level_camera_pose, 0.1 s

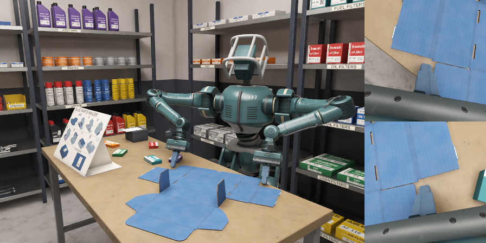R -51 487 1337, -24 86 -45, -87 1 49, 0. L 332 487 1126, -24 86 -44, -88 0 48, 0. Base. Camera 1303, 0 20 98, 100 1 0
R487622584476586455413501549000 L583622531476586456412500548000 B500500500

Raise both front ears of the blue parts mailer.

R488622584476586456413501549000 L583622532476587456412500548000
